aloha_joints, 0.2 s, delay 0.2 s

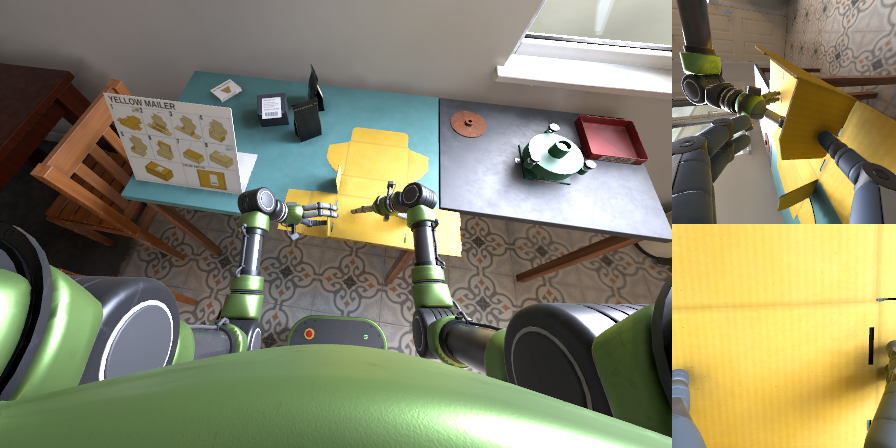R joints -2 3 92 39 -79 88, 536 -138 779, 24 -2 -97, -5 -100 1, 126, tips 0 -103 127, 12 102 129, -12 103 128. L joints 2 -5 102 30 -90 -84, 468 49 872, 15 -93 -33, 4 34 -94, 73, tips 0 46 146, 12 -44 147, -12 -44 147. Torso joints 638. Base. Camera 91 5 1622, 43 2 -90, 5 -100 0
[0.031, -0.081, 1.788, 0.520, -1.562, -1.464, 0.58, 0.000, 0.046, 0.146, 0.012, -0.044, 0.147, -0.012, -0.044, 0.147, -0.042, 0.044, 1.603, 0.675, -1.382, 1.535, 1.00, 0.000, -0.103, 0.127, 0.012, 0.102, 0.129, -0.012, 0.103, 0.128, 0.638, 0.000, 0.000, 0.000]

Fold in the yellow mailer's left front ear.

[-0.153, -0.143, 1.806, 0.515, -1.430, -1.473, 0.57, 0.000, 0.045, 0.146, 0.012, -0.044, 0.147, -0.012, -0.044, 0.147, -0.045, 0.042, 1.573, 0.668, -1.367, 1.512, 1.00, 0.000, -0.097, 0.131, 0.012, 0.102, 0.129, -0.012, 0.095, 0.134, 0.637, 0.000, 0.000, 0.000]
